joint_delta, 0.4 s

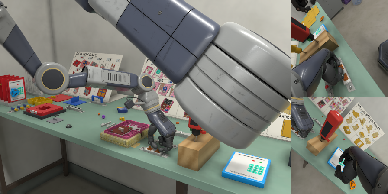R joints 96 58 -107 100 53 -44 4, 435 -353 130, 0 0 -100, 99 17 0, 4, tips 18 33 106, 18 61 108, 6 44 74, -10 40 66, -21 39 59. L joints -33 41 9 36 20 -66 -72, 482 -104 12, 0 17 -99, 0 99 17, 0, tips 18 -35 107, 19 -57 108, 6 -43 74, -10 -40 66, -21 -39 60. Torso joints 706. Base. Camera -206 -532 428, 79 55 -27, 57 -82 -1

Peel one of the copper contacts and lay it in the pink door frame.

R500500500501499500501501t500499500i500500500m500500500r500501500l500500500 L500500500499500501500499t500498498i501505498m500500498r500500498l500500498 B500500500
